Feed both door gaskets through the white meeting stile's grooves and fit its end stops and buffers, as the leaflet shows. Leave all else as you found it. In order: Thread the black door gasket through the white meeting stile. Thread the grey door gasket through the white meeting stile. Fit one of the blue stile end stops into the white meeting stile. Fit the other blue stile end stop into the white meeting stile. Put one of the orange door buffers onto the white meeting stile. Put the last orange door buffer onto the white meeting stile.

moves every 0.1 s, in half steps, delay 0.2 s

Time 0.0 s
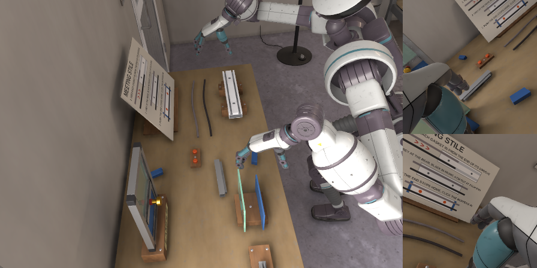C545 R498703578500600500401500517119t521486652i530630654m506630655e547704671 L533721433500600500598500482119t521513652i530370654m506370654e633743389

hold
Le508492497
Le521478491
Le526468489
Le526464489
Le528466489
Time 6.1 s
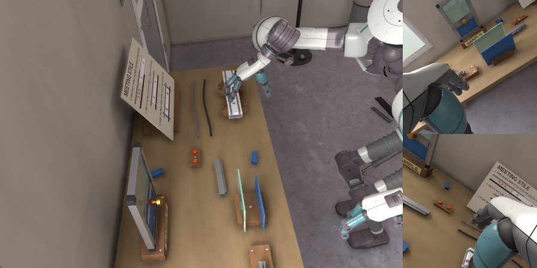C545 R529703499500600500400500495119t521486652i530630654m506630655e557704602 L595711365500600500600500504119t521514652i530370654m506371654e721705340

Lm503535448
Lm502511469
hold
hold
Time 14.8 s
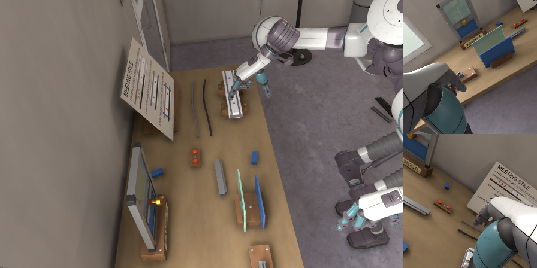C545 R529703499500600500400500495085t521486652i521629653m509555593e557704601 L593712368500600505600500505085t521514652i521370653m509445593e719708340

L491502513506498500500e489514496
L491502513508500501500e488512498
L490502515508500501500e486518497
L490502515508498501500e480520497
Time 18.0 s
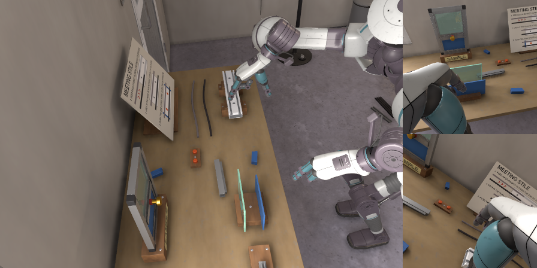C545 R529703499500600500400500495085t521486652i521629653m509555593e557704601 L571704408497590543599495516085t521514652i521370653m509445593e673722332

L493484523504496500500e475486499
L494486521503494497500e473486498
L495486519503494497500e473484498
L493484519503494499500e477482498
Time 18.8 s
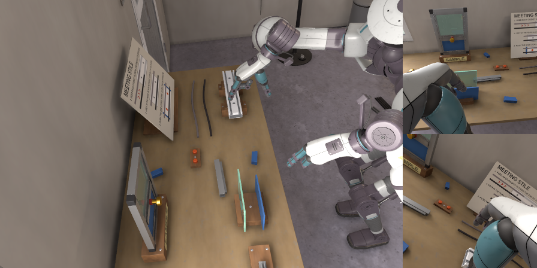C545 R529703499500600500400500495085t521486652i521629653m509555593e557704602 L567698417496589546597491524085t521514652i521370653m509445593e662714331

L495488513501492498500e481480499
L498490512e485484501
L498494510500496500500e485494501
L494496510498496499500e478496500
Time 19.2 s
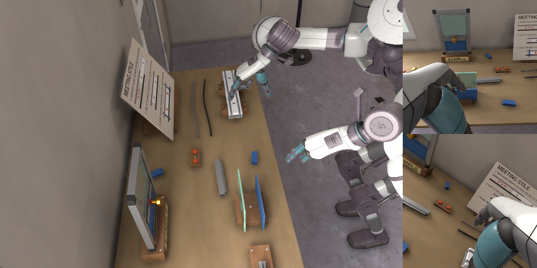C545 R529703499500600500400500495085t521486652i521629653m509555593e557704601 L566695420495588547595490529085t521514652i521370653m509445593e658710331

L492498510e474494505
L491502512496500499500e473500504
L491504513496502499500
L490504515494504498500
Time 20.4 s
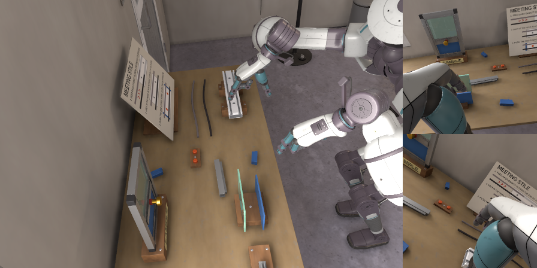C545 R529703499500600500400500495085t521486652i521629653m509555593e557704601 L561696429499593537597491525085t521514652i521370653m509445593e639709334

L490500520489506500500e464486510
L490500520489506500500e467486509
L493500519489506500500e466488510
L494498517491506501500e470486512
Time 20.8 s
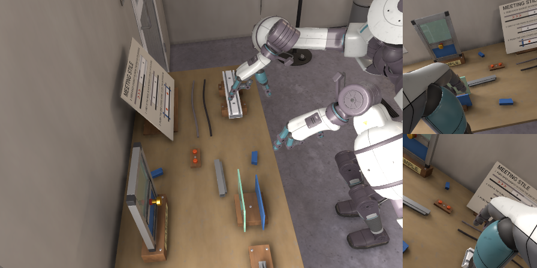C545 R529703499500600500400500495085t521486652i521629653m509555593e557704601 L559696432500596530598493521085t521514652i521370653m509445593e631707337

L494498517491506501500e472484511
L494496517489506500500e470482510
L494496515489504500500e473482509
L494496515491504501500e475484510
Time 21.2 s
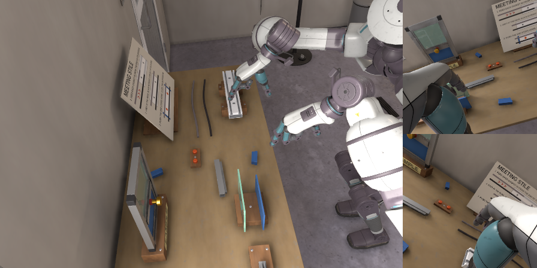C545 R529703499500600500400500495085t521486652i521629653m509555593e557704601 L558696436501597522598495517085t521514652i521370653m509445593e624703339

L495498513490504503500e479482509
L496498511490504503500e479484511
L496496511491504501500e479484509
L496496511491504501500e479484511
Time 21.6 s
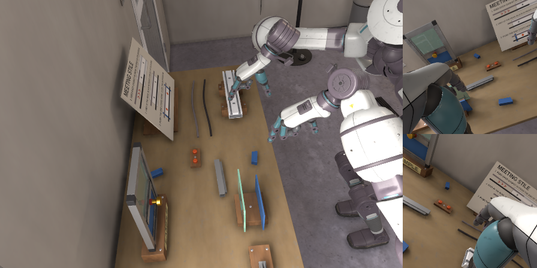C545 R529703499500600500400500495085t521486652i521629653m509555593e557704601 L557696439501599515599496514085t521514652i521370653m509445593e618700341

L496496509491504501500e484480509
L497496507493502502500e486484508
L497498507494502500500e487488506
L497496507494502500500e487486506
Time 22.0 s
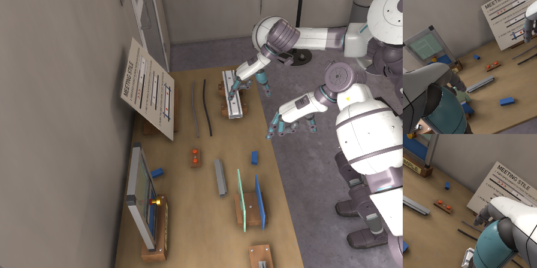C545 R529703499500600500400500495085t521486652i521629653m509555593e557704601 L556695440501600508599498511085t521514652i521370653m509445593e614696343

L497498507495502502500e492486505
L498498506495502502500e492492503
L499498504496502500500e492492505
L499496502e493492506
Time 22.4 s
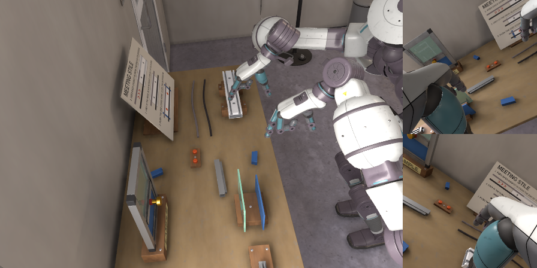C545 R529703499500600500400500495085t521486652i521629653m509555593e557704601 L555695442500600504600499510085t521514652i521370653m509445593e612693345

L499498502497500501500e497492503
L499500502497500501500e496492505
L501500503e496494505
hold
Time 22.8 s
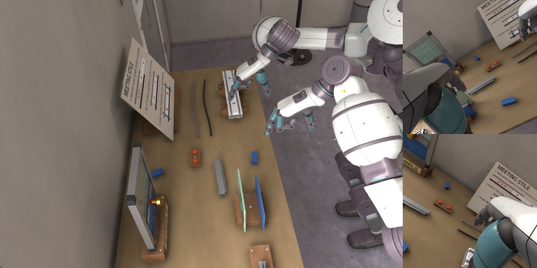C545 R529703499500600500400500495085t521486652i521629653m509555593e557704602 L555694442500600501600500509085t521514652i521370653m509445593e610692346

hold
hold
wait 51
R501500503i500497501 L497500503i500503501
R505500519505492504500t500504501i500489502e513482533 L488502519t500497501i500511502e484486509
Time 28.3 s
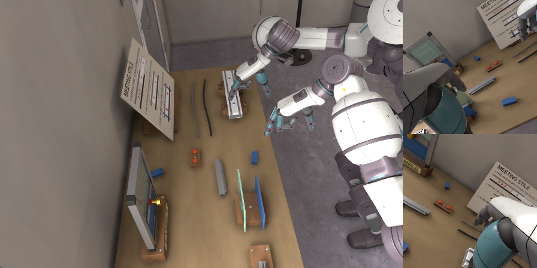C545 R529703499500600500400500495085t521486652i521629653m509555593e557704602 L555694443500600500600500509085t521514652i521370653m509445593e610691346

R510500540507484509500t500507502i500486502e530458567 L481504538t500493502i500514502e473470520
R515498566511476515500t500509501i500487501e553436606 L470506561t500490501i500513501e461450530
R521498585515470517500t500510500i500489500e575430628 L461508579t500489500i500511500e447438542
R525498597516464519500t500511500i500490500e593456632 L453510589t500490500i500510500e428452558
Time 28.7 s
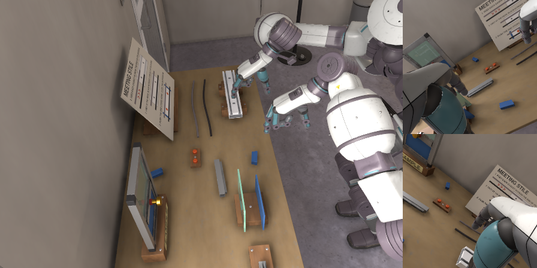C545 R530703505496600504401496487074t522491653i522617655m509555593e560700608 L552695448500600501600500509074t522509653i522383655m509446593e607688348

R527502603516460519500t500510500i500496500e604490626 L449512594t500490500i500510495e421474572
R526504606518460520500t500510500i500496500e615512624 L447514598t500490500i501510489e424464574
R525504608520460521500t500502500i500497500e628516618 L447514598499502502500t500490499i502510485e428462575
R527500607517462522500t500510500i501486499m500500497e647510614 L450510596t500491494i503509486e431476580
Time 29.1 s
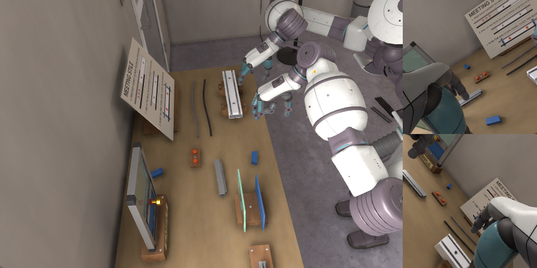C545 R534703525479597514409486460056t522505654i522607655m509555593e577690634 L541697467501600500600499509053t522495654i522398652m509446593e593679359

R529502603518462520500t500501500i500499500m500499500 L451510593t501490486i502509491e436488583
R528502601518462520500t500503500m500500501 L452512591t502489482i501509497
R526504600516462519500e676512576 L452512586t502491486
R523502597516464519500e678504562 L455512583t501492493i501505500
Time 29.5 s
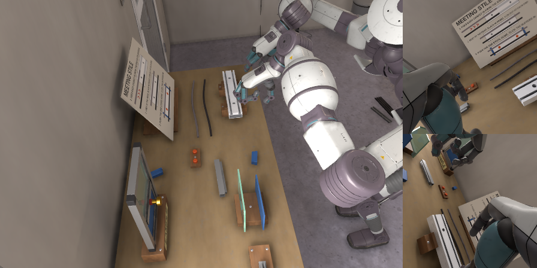C545 R539703548459589518427480435045t522511654i522600655m509554592e606692658 L531700487501600499600499508033t523481644i525411635m509446593e578673376

R522504594517466517500e681478548 L456512580t500491498i501504500
R523504590517468517500e678452532 L458512580t500492500
R521502585515468517500 L454510587t500496500
R519502580513470516500 L450512592t500498500
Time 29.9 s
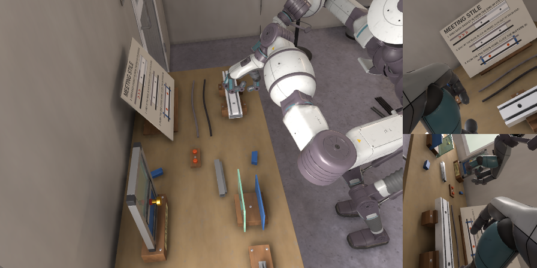C545 R543704567443580517449481416047t522511654i522604655m509555593e643692672 L521702504501600499600499509018t524470634i526418635m509446593e567672393

R513500565508478512500 L448514596t500498500e466502594
R508502546505484508500 L447514598t500501499i500501499m500500499e472494596
R502502522 L447512598t500499499i500503499m500500498
R499500508 L448514596t500499500i499500500m499500500
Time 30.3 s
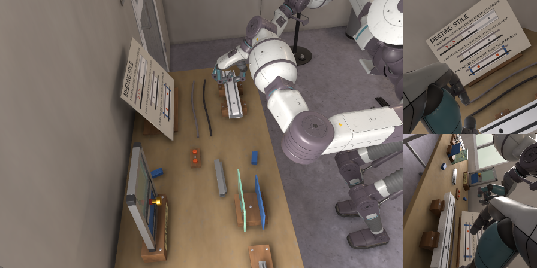C545 R546703582432573512467484407047t522511654i522604655m509555593e673680673 L510705524501600499600499509013t524466634i526419636m509446593e559673413

L453524595t500499500i500501500m499500500
L461536590t500499500i500499500m500500501e488512587
L475548576i500499500e491518574
L488554560e494522555
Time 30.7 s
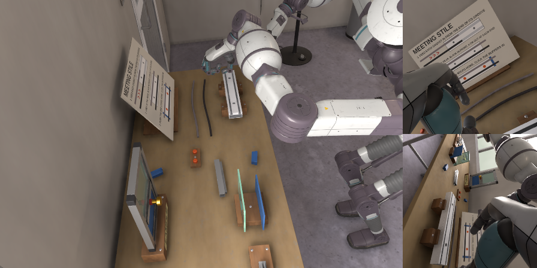C545 R546703584431572511470485406047t522511654i522604655m509555593e677679673 L500709544501600499600499508012t524465633i526420635m508446593e554673434

L495548541
L497532525
L500516511502500501500
hold
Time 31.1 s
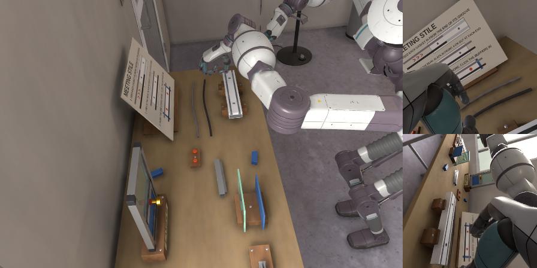C545 R546704584431572510470485406047t522511654i522604655m509555593e677678673 L497719556500600499600500508012t524465633i526419635m509446593e553677447

hold
L500500500
hold
hold
L499500502
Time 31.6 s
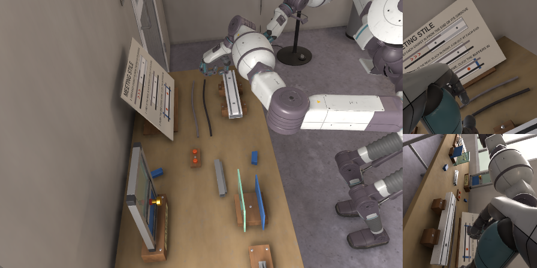C545 R546703584431572510470484406047t522511654i522604655m509555593e677678673 L497720557500600500600500509012t524465633i526419635m509446593e552678448

R499500502
hold
hold
hold
L483508511
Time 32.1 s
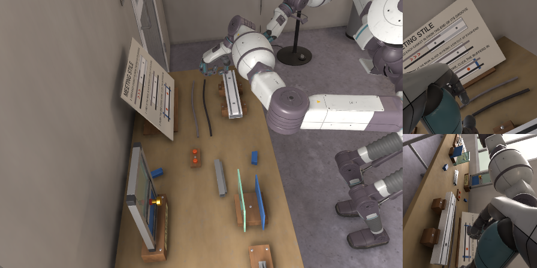C545 R546703584431572510470484406047t522511654i522604655m509555593e677678673 L497721557500600500600500508012t524465633i526419635m509446593e552679448

L464518522
L446532535
L436544539500502500500
L444568534e501530548
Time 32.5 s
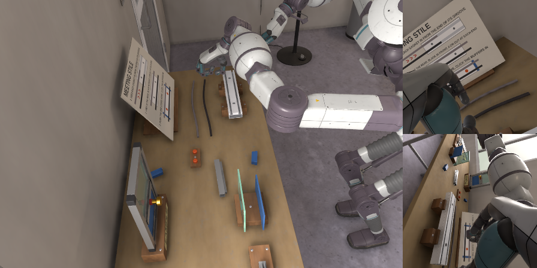C545 R546703584431572511470485406047t522511654i522604655m509555593e677678673 L492723560500600500600500508012t524465633i526419635m509446593e552680451

L461590524e500542532
L480596512e499550513
L493592502e499550497
L498572499e500540496
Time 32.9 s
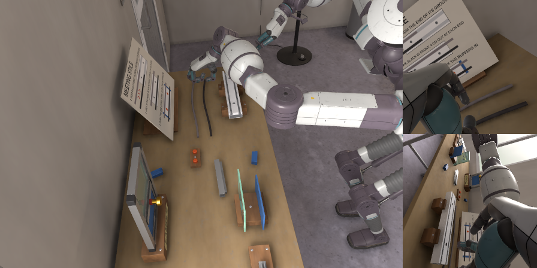C545 R546703584431572510470485406047t522511654i522604655m509555593e677678673 L482738567501600499600499508012t524465633i526419635m509446593e553686462

L500554500e501530498
L500536500e500520500
L503530499e500516496
L500516500
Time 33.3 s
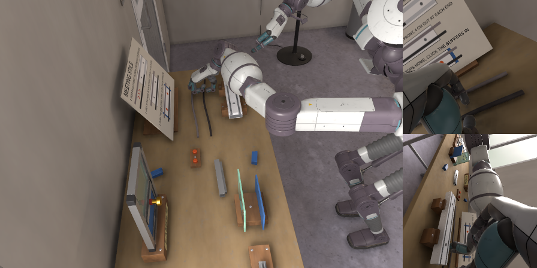C545 R546703584431572510470485406047t522511654i522604655m509555593e677678673 L481752567500600500600500508012t524465633i526419635m509446593e553695462

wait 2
Li500500502
Lt500499501
Lt500496500i500503501
Li500504501
Lt500496500
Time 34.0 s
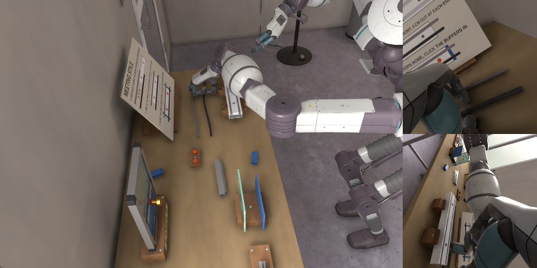C545 R546703584431572510470485406047t522511654i522604655m509555593e677679673 L481754567500600500600500508012t524465633i526419634m509446593e552697461

Li500504501
Li500503501
Lt500498500i500504501
Lt500497500i500503501
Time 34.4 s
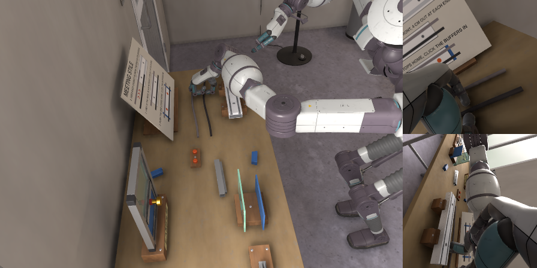C545 R546703584431572510470484406047t522511654i522604655m509555593e677679673 L481754567500600500600500508005t524460633i527424634m509446593e552697462

Lt500497500i500503501
Lt500497500i500503501
Lt500497500i500503501
Lt500497500i500503501
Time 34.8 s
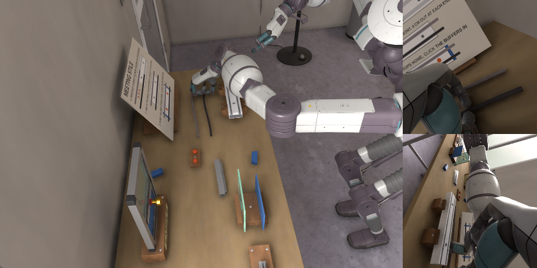C545 R546703584431572510470484406047t522511654i522604655m509555593e677679673 L481754567500600500600500508000t524458633i527428634m509446593e552697462

Lt500496500i500503501
Lt500496500i500504501
Lt500496500
Lt500498499i500502500
Lt501493496i501506497m500500497
Lt502489494i502510495m500501496
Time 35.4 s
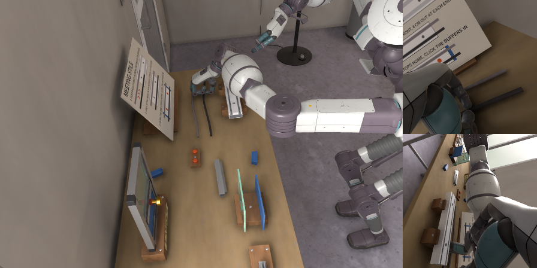C545 R546703584431572510470484406047t522511654i522604655m509555593e677679673 L481754567500600500600500508000t524455634i527431635m509446593e552697462

Lt502488494i502511495m500501496
Lm500500496
Lm500500496
Lm500500496
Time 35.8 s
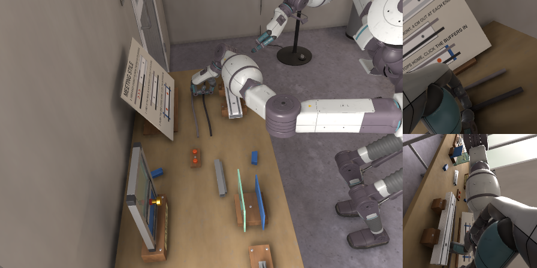C545 R546703584431572510470484406047t522511654i522604655m509555593e677679673 L481754567500600500600500508000t524454633i527431634m509446589e552697462

Lm500500496
L502506501m500500496
L503492499m500500496
L503474497m500500497
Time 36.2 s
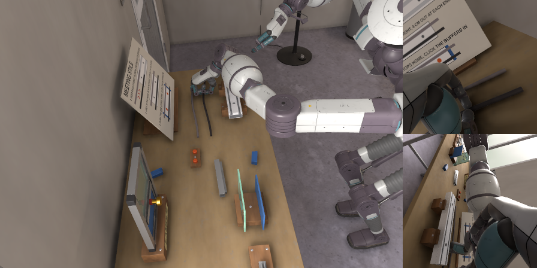C545 R546703584431572510470484406047t522511654i522604655m509555593e677679673 L481754567500600500600500508000t524454633i527431634m509446583e552697462

L503460493m500499498
L505452487m500498498
L509446482e499468480
Re497504501 L511438476e497460473
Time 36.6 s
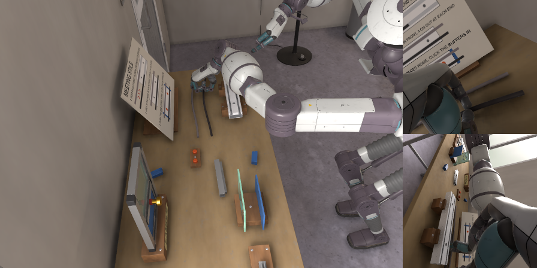C545 R546703584431572510470484406047t522511654i522604655m509555593e677679673 L482748566500600500600500508000t524454633i527432635m509445580e552695461

L514420469e499456463
L519406462e500450461
L520388459e503442458
L522386455e506440457
